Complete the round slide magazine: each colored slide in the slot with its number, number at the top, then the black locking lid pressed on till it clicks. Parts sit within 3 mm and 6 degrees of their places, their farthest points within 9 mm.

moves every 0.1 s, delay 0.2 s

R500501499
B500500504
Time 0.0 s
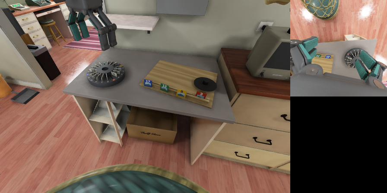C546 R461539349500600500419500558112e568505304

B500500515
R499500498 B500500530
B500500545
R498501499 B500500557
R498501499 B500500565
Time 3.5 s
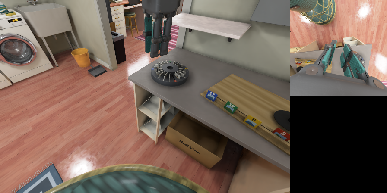C546 R509540340499600501463499593024e608497277

R541500492499515500500
R541501492500515500500
R542501492500514499500
R541501492500514499500
R541504492500514500500
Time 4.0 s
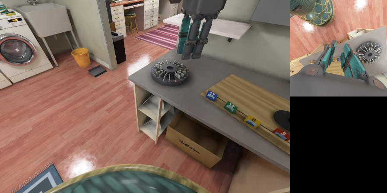C545 R532540336500600500490500599024e623498262

R541508492500514500500
R542512492500514499500
R541516492500515499500
R541522492500515500500
R541526492500514500500
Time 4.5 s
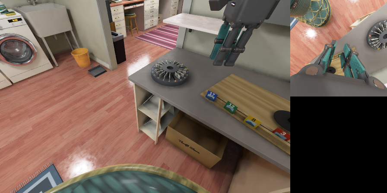C546 R555544331500600500516500599024e637501246

R541530492500514499500
R541533492500514499500e524527483
R541535492500514500500e524530483
R542536493500515500500e521529483
R541535492500515499500
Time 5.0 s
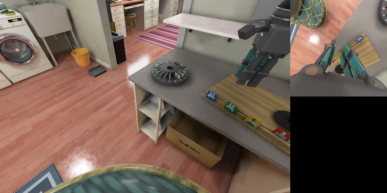C545 R578560327500600500542500591024e649510231

R541534492500514499500
R540534492500514500500
R539535493500514500500
R535534494500512499500
R529532495500510499500
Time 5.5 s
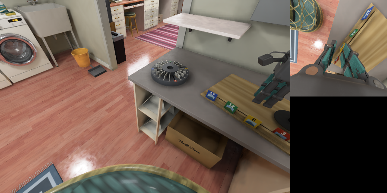C545 R600578323499600500565500576024e659522217

R520528496501507500500
R513524496501505500500e507518501
R506519497e505515507
R501515499500501499500
R499510500
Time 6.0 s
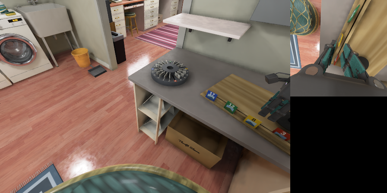C545 R613594320500600501576500566024e664532209

R499506500
R499503500
hold
hold
hold
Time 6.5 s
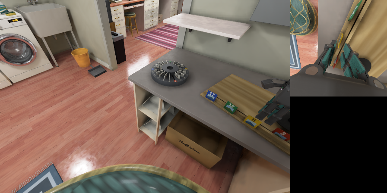C545 R613598320500600500576499565024e664534209

hold
hold
R498500499
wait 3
R499502501
R499505502
R499510502
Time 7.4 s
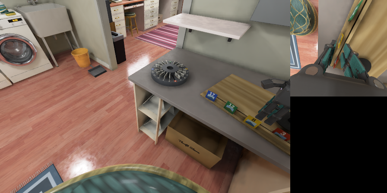C545 R613598320500600501576499565024e664534209

R499513501
R499515499
R499515499
R499512499
R499507499
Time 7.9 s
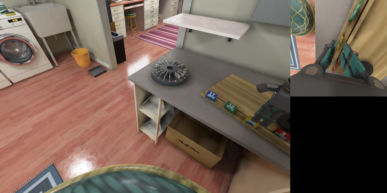C546 R613603321500600501576499565024e665536211

R499503499
hold
R499500500500500500476
hold
hold
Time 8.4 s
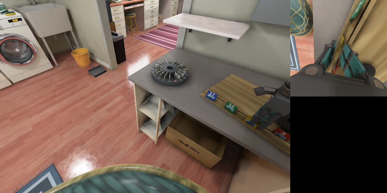C546 R613607321500600501576499565024e665537211

hold
R499499499
R499495499
R499489499
R498479500
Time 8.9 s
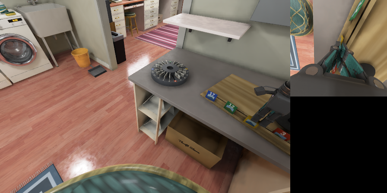C546 R613607321500600500576500565002e665537211

R498471502
R495470509500498500500e495493517
R490475517500495500500
R483485530499491500500
R478493540500489500500
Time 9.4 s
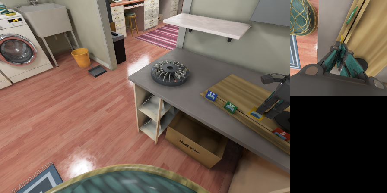C545 R612594324500600501574499567002e664532211

R475499547500487500500
R474500549501486500500
R473501550501486500500e481506562
R473501551501486499500e479509561
R473501551501486500500
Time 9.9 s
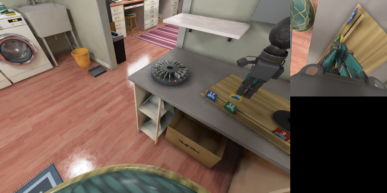C546 R600590347500600500557501582002e656527235

R473501551501486500500
R473501551502485500500
R473501550502485500500
R473501550501486500500
R473501551501486499500
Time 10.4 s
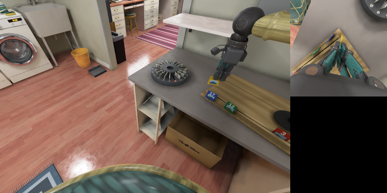C546 R587591375500600500533500594002e644528264

R473501551501486499500
R473500550501486500500
R474500550502486500500
R474501550502486500500
R476502545501487499500
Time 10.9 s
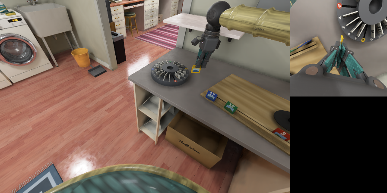C546 R573590403499600499508501600002e625532289

R480504538501489499500
R486505527502492499500
R492506516502495500500
R497505507501498500500
hold
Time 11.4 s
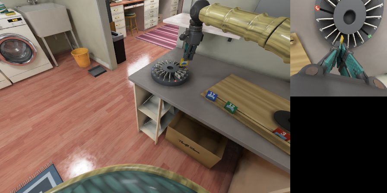C546 R563592423500600500488500599002e604538306

hold
hold
hold
hold
hold
R500500498
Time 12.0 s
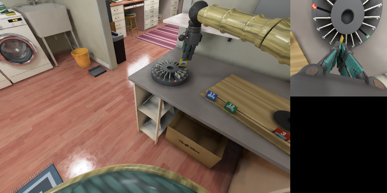C546 R562593425500600500487500599002e602539308

hold
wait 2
R499501499
R498503499
R498505500499500499500
R498506500
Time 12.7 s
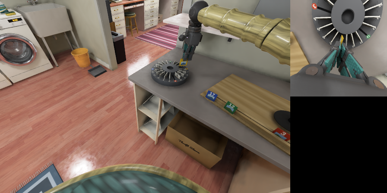C546 R563593424500600500487500599002e602539308

R498506500
R499505499
R499505499
R498506499
R498506498
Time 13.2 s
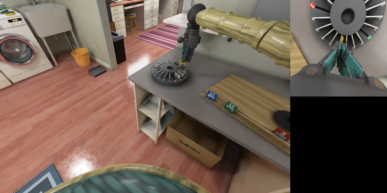C546 R562596425501600499487501599002e601540309

R499506498
R500506499
R499506499
R499506499
R499506499
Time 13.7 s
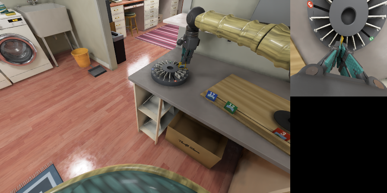C546 R562599425501600499487501599002e602541309

R500506499
R499506499
R499506499
R499506499
R499506499
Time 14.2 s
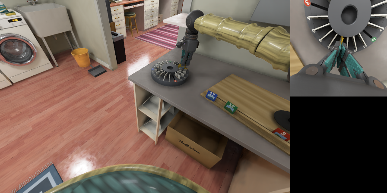C546 R561602425501600499487501599002e602543309

R499505498
R499505498
R500506499
R500506499
R499506499
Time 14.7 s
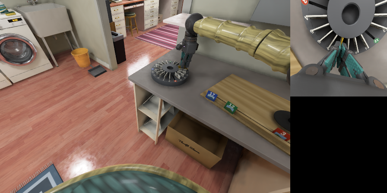C546 R561605425501600499487501599002e603544309

R499506499
R499505499
hold
R499504499
hold
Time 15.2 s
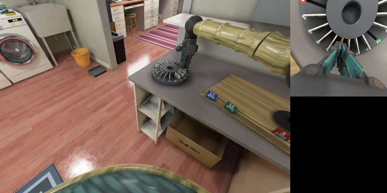C545 R561607425500600500487500599002e603546310

R500501499500500500500
R499501499
hold
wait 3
R499501499500500500510
R499501499500500499503
